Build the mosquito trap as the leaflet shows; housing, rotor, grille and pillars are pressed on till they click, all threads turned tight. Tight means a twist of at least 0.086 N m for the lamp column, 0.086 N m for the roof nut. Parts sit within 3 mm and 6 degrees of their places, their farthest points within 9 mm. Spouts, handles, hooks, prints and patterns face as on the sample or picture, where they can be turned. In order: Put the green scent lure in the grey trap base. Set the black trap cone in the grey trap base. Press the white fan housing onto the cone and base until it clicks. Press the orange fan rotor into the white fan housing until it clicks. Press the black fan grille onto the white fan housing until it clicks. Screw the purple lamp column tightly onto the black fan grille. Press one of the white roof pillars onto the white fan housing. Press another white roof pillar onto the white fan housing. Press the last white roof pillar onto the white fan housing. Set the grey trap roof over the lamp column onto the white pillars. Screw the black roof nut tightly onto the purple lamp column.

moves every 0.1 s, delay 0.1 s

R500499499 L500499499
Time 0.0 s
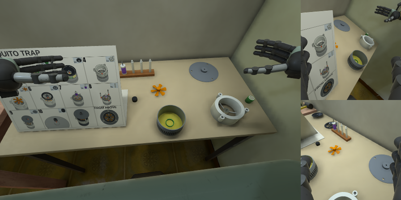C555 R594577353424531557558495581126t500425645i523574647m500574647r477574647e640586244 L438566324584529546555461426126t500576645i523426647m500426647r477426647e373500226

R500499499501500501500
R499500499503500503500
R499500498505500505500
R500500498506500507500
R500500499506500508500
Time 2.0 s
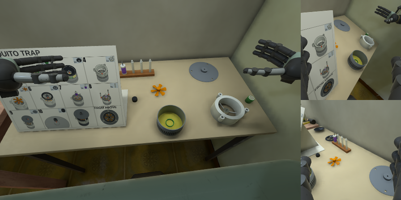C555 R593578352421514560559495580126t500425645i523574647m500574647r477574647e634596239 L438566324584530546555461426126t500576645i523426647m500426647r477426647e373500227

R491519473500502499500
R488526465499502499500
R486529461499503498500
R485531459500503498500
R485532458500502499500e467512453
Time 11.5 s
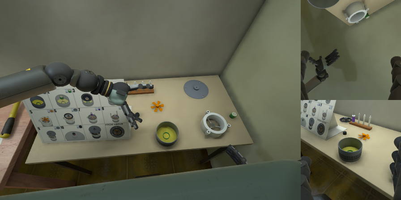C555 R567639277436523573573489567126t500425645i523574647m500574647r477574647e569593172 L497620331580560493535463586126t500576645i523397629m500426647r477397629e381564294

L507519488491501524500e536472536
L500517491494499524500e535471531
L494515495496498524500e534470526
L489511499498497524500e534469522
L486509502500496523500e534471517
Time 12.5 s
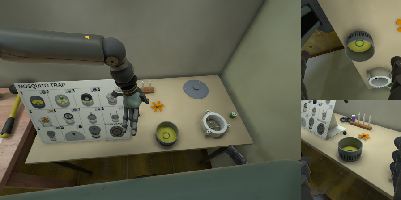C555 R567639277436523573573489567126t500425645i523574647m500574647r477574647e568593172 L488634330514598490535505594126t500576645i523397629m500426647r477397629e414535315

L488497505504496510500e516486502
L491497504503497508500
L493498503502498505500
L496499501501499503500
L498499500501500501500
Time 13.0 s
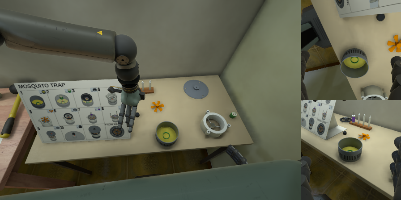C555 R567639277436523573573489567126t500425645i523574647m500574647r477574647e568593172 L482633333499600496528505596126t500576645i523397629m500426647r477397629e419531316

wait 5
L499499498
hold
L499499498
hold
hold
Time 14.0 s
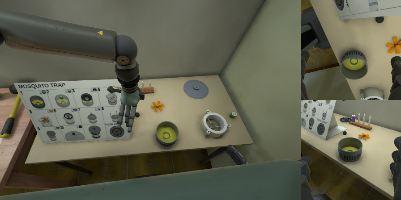C555 R567639277436523573573489567126t500425645i523574647m500574647r477574647e569593172 L482632333499600496528504596126t500576645i523397629m500426647r477397629e419531315

B500500499
B503498493
B507495483
B512492472
L502500501 B516489461
B520486451
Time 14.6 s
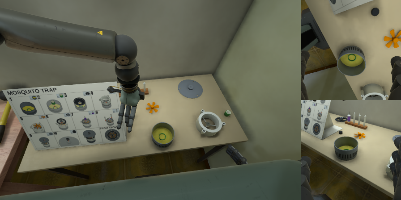C554 R567639278436523573573489567126t500425645i523574647m500574647r477574647e569593172 L482632334499600496528504596126t500576645i523397629m500426647r477397629e420531316

B522484443
B525482436
B527480430
B529478425
B530478423
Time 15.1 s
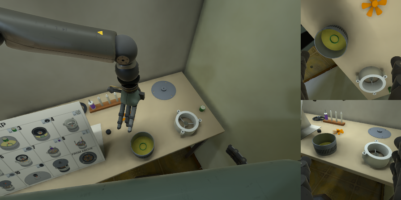C554 R567639277436523573573489567126t500425645i523574647m500574647r477574647e569593172 L482632333499600496528504596126t500576645i523397629m500426647r477397629e420531316

B530478422
B530477422
B529478426
B528480430
B525482436
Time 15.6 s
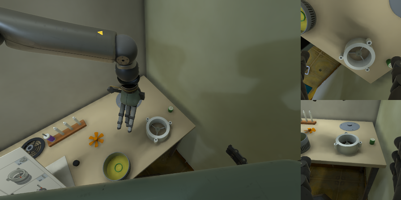C555 R567639277436523573573489567126t500425645i523574647m500574647r477574647e568593171 L482632333499600496528504596126t500576645i523397629m500426647r477397629e419530315

B522484443
B519486452
B515489461
B511492471
B507496483
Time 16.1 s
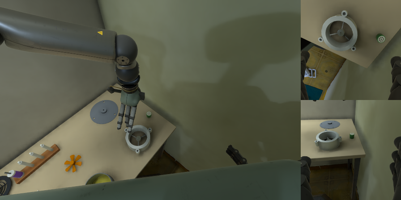C555 R567639277436523573573489567126t500425645i523574647m500574647r477574647e568592171 L482632333499600496528504596126t500576645i523397629m500426647r477397629e418530314

hold
hold
hold
hold
hold
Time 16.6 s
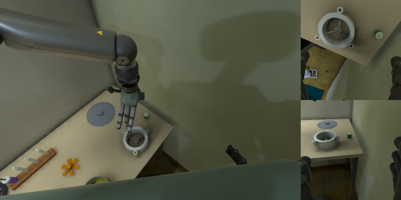C554 R567639277436523573573489567126t500425645i523574647m500574647r477574647e569593172 L482632333499600496528504596126t500576645i523397629m500426647r477397629e420531316

hold
hold
hold
hold
L500502500500498500500t500498500m500502500
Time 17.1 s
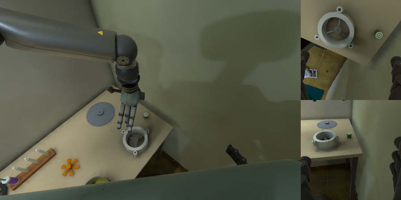C555 R567639277436523573573489567126t500425645i523574647m500574647r477574647e569593172 L482632333499600496528504596126t500576645i523397629m500426647r477397629e419531315

L501505502500496500500t500495500m500506500
L502509505500493500500t500491500m500509500
L503512507500490500500t500490500m500510500
L504515508500486500500t500490500m500510500
L505516509501482500500t500491500m500511500
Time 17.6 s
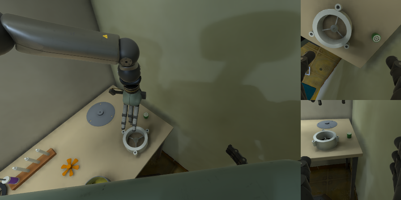C555 R567639277436523573573489567126t500425645i523574647m500574647r477574647e569593172 L484639337499600496509504600106t500563646i523397629m500439647r477397629e422536317

L505517509501479500500t500493500m500511500
L504517510500478500500t500494500m500511500
L504516510500478500500t500494499m500511500
L504516509500477500500t500493499m500511500
L504515509501477500500t500492499m500511500
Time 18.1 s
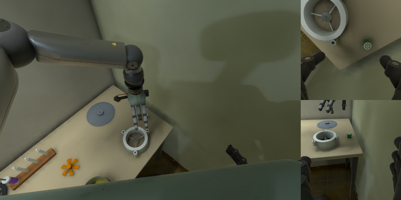C555 R567639277436523573573489567126t500425645i523574647m500574647r477574647e568593171 L487649343501600496467504594081t500554645i523397629m500456647r477397629e425545319

L504515509501477500500t500492500m500512500
L504515508500477500500t500491500m500511500
L504515508500477500500t500491500m500505500
L504515508501477500500t500491500m500505500e506514501
L504516509501477500500t500491500e508512501
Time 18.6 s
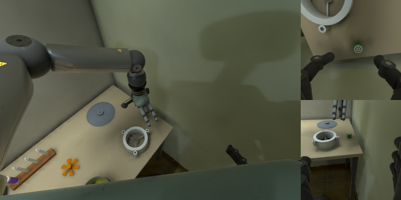C555 R567639277436523573573489567126t500425645i523574647m500574647r477574647e568593171 L489656348502600497433504574060t500544645i523397629m500466647r477397629e428554320

L504517509500477500500t500491500e508515500
L504517510500477500500t500497500m500505499
L504518510500479500500t500487498i500503502m500521494r500503502
L505516510501481500500t500498500i500501500m500499500r500501500
L504515508501485500500m500497501
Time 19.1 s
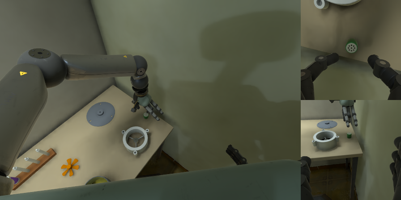C555 R567639277436523573573489567126t500425645i523574647m500574647r477574647e568593171 L492667354503600498408504538038t500533645i523399630m500477645r477399630e433563320

L503512506501489499500t500500501i500498498m500489502r500498498
L502509505500492499500t500499500i500499500r500499500
L501506503500495500500m500497500
L501503501i500500501r500500501
hold
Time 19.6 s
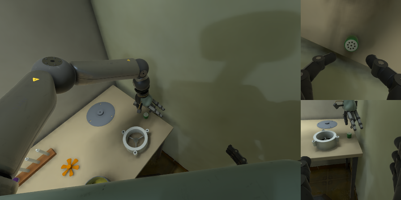C555 R567639277436523573573489567126t500425645i523574647m500574647r477574647e568593171 L493671357504600499404504528047t500533645i523398629m500469646r477398629e437567320

L499499499
Li500499499r500499499
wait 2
L500507499
L500515500
L500523499
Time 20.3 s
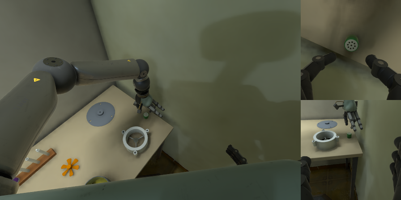C555 R567639277436523573573489567126t500425645i523574647m500574647r477574647e568593172 L493673357504600499404504528047t500533645i523399631m500469646r477399631e438570319

L499526500501499500500t500498500m500501500
L499523499t500495500m500504500
L499516499
L500508499t500495500m500504500
Lt500495500m500504500
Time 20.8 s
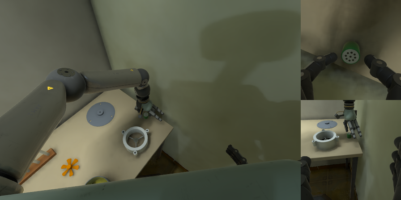C555 R567639277436523573573489567126t500425645i523574647m500574647r477574647e568593171 L493685357504600499404504528040t500530645i523399631m500472646r477399631e441576318

Lt500495500m500504500
Lt500495500m500504500
Lt500495500m500504500
Lt500495500m500504500
Lt500499500m500501500
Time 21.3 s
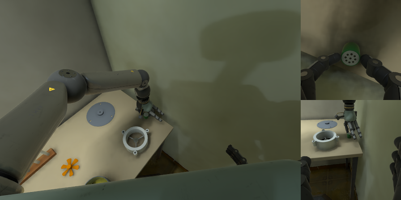C555 R567639277436523573573489567126t500425645i523574647m500574647r477574647e568593171 L493685357504600499404504528029t500523645i523399631m500477647r477399631e441576318

L499498499t500497499i500500499m500506499r500500499
L499493499i500503502m500507498r500503502
L499487498t500495499i500504504m500508498r500504504
L501484494i500503502r500503502
L503482488500501500500i500501501r500501501
L506478477500502500500i500502501r500502501e489486503
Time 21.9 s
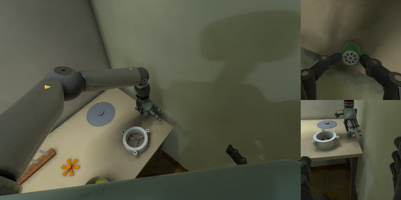C555 R567639277436523573573489567126t500425645i523574647m500574647r477574647e568593171 L494680356504600499404504528027t500523645i523405636m500478646r477405636e438573319

L510475467500503500500i500504503r500504503
L512473462500504500500i500503502r500503502
L511472460499504500500i500504502r500504502
L511472463499504500500
L510475466499503500500i500503502r500503502e500487502
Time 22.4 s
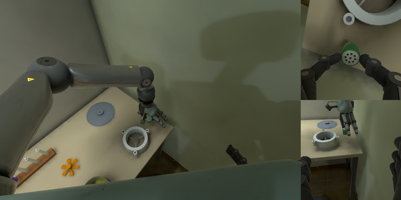C555 R567639277436523573573489567126t500425645i523574647m500574647r477574647e568593172 L500666337504600499406504534027t500523645i523410638m500478646r477410638e433565320

L507480475500502500500i500503502r500503502e504483503
L504487483e503483502
L502493491e502490501
Le503494501
hold
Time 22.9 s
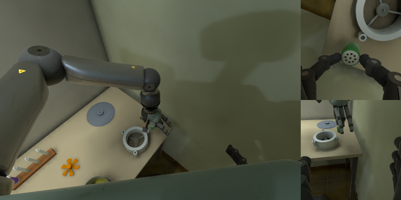C554 R567639277436523573573489567126t500425645i523574647m500574647r477574647e568593172 L503658328504600499407504536027t500523645i523413640m500478646r477413640e434559321

hold
hold
B495504503
B487511508
B478518514
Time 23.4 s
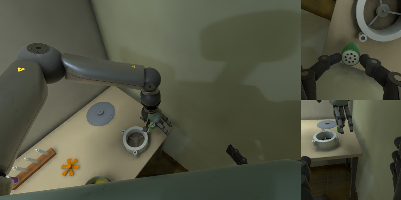C555 R567639277436523573573489567126t500425645i523574647m500574647r477574647e567592169 L503658327503600498407504536027t500523645i523413641m500478646r477413641e432558318

B470524519
B462530524
B457535527
B453538530
B450540532
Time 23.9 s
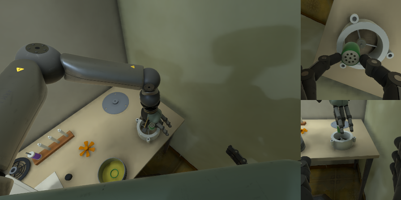C555 R567639277436523573573489567126t500425645i523574647m500574647r477574647e567592169 L503658327504600499407504536027t500523645i523413641m500478646r477413641e431558317

B449540532
B450539531
B453537530
B457534527
B463529523
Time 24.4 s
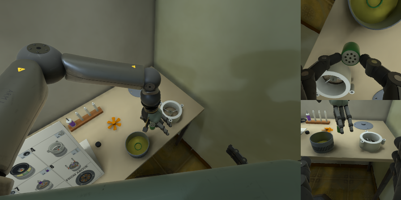C554 R567639277436523573573489567126t500425645i523574647m500574647r477574647e568593170 L503658328504600499407504536027t500523645i523413641m500478646r477413641e432558318

B470524519
B479518514
B488510508
hold
hold
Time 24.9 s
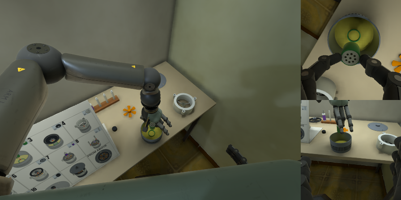C554 R567638278436523573573489567126t500425645i523574647m500574647r477574647e570593173 L504658329504600499407504536027t500523645i523413641m500478646r477413641e435558322

hold
hold
hold
hold
hold
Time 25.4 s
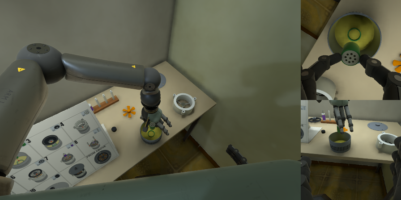C555 R567639277436523573573489567126t500425645i523574647m500574647r477574647e568592171 L503658328504600499407504536027t500523645i523413641m500478646r477413641e434558320

hold
hold
L499506500
L497513500500500499500
L496520499
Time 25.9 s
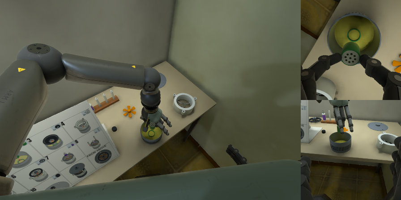C555 R567639277436523573573489567126t500425645i523574647m500574647r477574647e568593171 L503661328504600499407504536027t500523645i523413641m500478646r477413641e433560320

L497522500500500499500
L498521500
L499519499
L500517499
L499517499
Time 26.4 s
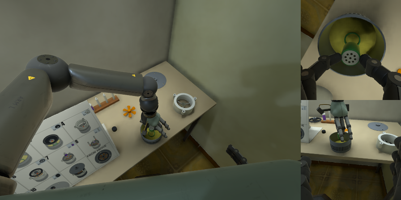C555 R567639277436523573573489567126t500425645i523574647m500574647r477574647e568593171 L502672329505600498407505536027t500523645i523413641m500478646r477413641e435568319

L499517498
L499516499501500499500
L499515499
L499513499
L499509499
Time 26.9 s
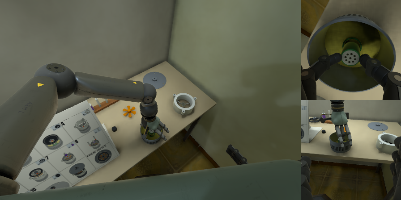C555 R567639277436523573573489567126t500425645i523574647m500574647r477574647e568593171 L502681329505600499407505536027t500523645i523413641m500478646r477413641e436573318

L499507499
hold
hold
hold
hold
L499500499t500498499m500503499
